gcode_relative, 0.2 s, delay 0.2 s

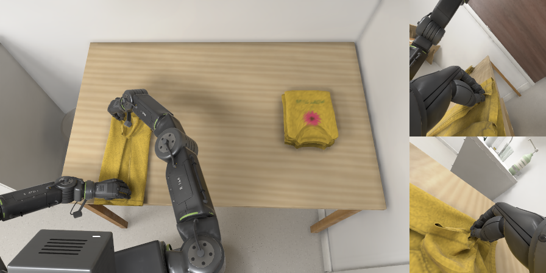R 679 -27 834, 2 3 -100, 55 83 4, 0, tips 13 35 105, 18 41 105, 7 43 106, -10 38 102, -23 39 92. L 371 3 823, -10 -52 -85, 16 83 -53, 0, tips 12 -32 105, 18 -43 106, 5 -43 106, -11 -38 102, -23 -40 92. Base. Camera 20 -228 1952, 40 -7 -91, -26 -96 -4

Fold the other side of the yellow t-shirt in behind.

T1 G91 G1 X0.9 Y1.2 Z-1.0 A0.2 B-0.2 C-0.4 S0.0
T2 G91 G1 X0.1 Y0.6 Z-0.2
